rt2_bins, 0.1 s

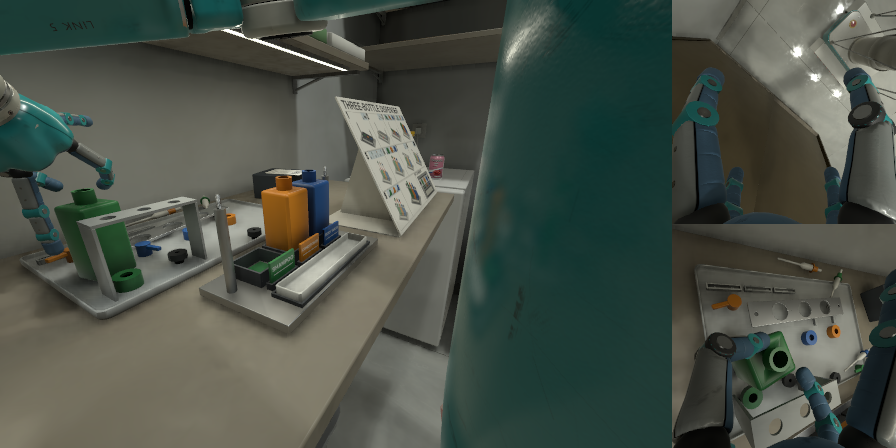R 601 -215 143, 50 -52 -70, -72 -70 0, 39, tips 0 -26 123, 96 0 108, 0 26 124, -96 0 109. L 359 397 277, 0 0 -100, 0 -100 0, 126, tips 0 73 123, 73 0 123, 0 -73 123, -73 0 123. Base. Head -60 20. Camera 124 -80 219, 47 -81 -35, -86 -51 0

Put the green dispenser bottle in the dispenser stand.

0 128 128 125 128 129 129 196 128 129 128 128 128 128 128 127 128 128 128 128 128 128 128 128 128 128 0 128 128 128 128 128 128 128 128 128 128 128 128 128 128 128 128 128
